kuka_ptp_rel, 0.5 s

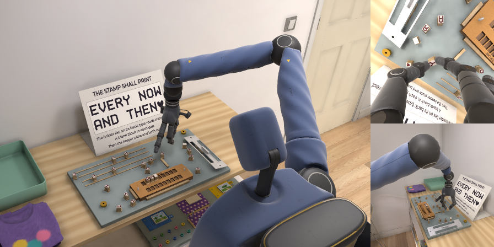R joints 119 31 -121 102 -70 21 32, 780 -171 101, 0 0 -100, -60 80 0, 65, tips 0 -16 177, 15 15 178, -15 126 155. Torso joints 550. Base. Camera -498 650 1310, 66 -46 -60, -54 -84 6

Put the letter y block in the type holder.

PTP_REL {A1 0.54, A2 -4.09, A3 3.69, A4 9.37, A5 1.62, A6 -0.30, A7 -0.89}
GRIP(49.6)
